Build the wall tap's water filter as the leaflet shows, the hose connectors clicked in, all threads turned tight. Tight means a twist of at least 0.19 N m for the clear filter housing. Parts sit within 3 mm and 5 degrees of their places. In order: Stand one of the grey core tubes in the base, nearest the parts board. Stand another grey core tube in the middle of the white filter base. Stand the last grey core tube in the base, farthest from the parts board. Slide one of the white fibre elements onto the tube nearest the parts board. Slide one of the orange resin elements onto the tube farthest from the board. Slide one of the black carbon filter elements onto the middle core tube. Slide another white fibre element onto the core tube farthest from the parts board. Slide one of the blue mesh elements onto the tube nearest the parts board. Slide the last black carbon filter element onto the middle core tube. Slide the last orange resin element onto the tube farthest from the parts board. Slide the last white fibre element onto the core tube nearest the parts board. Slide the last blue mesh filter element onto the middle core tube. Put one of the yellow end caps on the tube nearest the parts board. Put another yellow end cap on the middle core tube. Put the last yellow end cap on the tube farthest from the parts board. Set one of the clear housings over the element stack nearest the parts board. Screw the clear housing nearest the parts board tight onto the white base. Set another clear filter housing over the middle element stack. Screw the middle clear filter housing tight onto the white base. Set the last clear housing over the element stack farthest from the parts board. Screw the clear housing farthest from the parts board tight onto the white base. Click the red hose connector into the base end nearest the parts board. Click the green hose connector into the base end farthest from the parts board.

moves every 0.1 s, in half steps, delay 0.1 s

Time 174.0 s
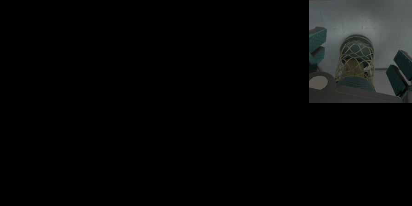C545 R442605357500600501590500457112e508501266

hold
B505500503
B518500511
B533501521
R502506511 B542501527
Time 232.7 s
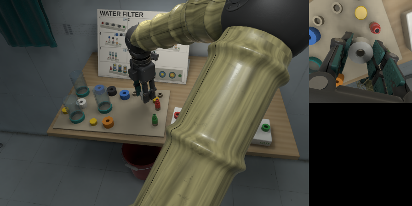C545 R487650416500600502562501421038e542535320

R593466471e556494440
R593470471e554496441
R595470469e553498439
R593470471e549500440
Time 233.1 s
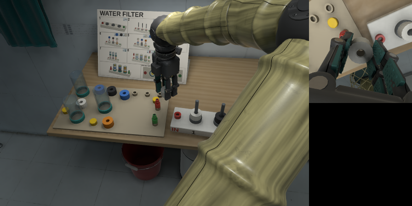C545 R505643410500600501562501421038e551534310

R595470469e546502439
R593470471e543504438
R592472469e541506442
R593470471e538508442
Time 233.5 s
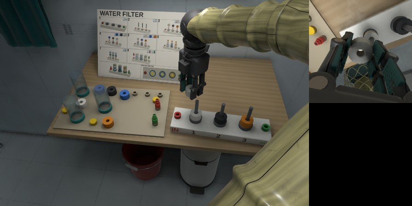C545 R529635402500600501562501421038e565535293

R595470469e537510443
R593470471e533510445
R593472471e531512449
R595478469e530514452
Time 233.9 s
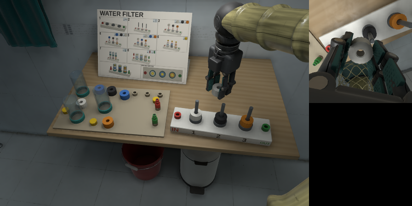C545 R550629396500600501562501421038e573538280

R591494472e529520457
R581520474e528526470
R562542481
R532550491
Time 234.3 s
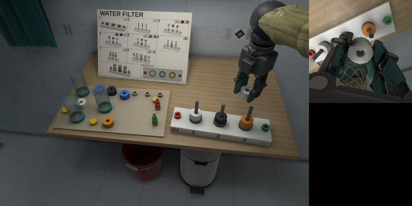C545 R570630390500600501562501421038e579543272

R509540496
R499518498
hold
hold
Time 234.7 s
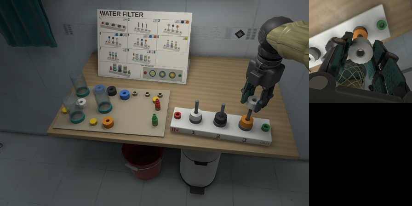C545 R572637389500600501562501421038e580545273

hold
R497506502
R496516501
R497524499
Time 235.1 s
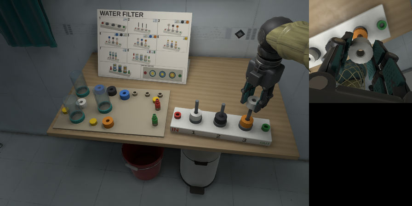C545 R572638389500600501562501421038e580545274

R500530500e508516505
R500550500e511522510
R499566498e510524515
R497558499
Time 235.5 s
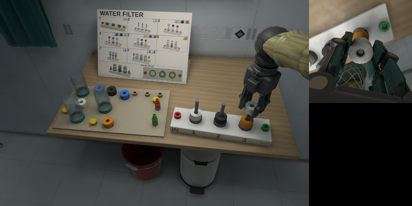C545 R572647389500600501562501421038e582549276

R497538499
R499516498
R499504498
hold
